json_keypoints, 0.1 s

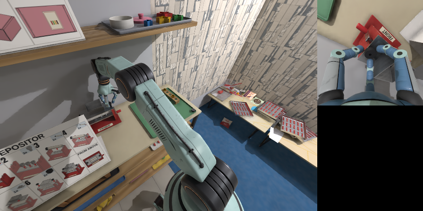R 645 17 997, -1 15 -99, 3 99 15, 37, tips 0 -27 147, 23 13 147, -23 13 147. Base. Camera 29 154 1543, 49 -48 -73, -69 -72 0
{"arm": {"points": [646.9, -1.8, 1115.2, 644.5, -11.5, 992.3, 646.3, 44.7, 1001.0], "thumb": [0.0, -26.6, 146.5], "index": [22.7, 13.1, 146.7], "middle": [-23.2, 13.1, 146.7]}, "base": [0.0, 0.0, 0.000]}

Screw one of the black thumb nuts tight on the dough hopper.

{"arm": {"points": [648.2, -1.7, 1115.2, 646.2, -10.5, 992.4, 646.1, 43.7, 1000.8], "thumb": [0.0, -23.5, 146.5], "index": [20.1, 11.6, 146.8], "middle": [-20.2, 11.6, 146.8]}}
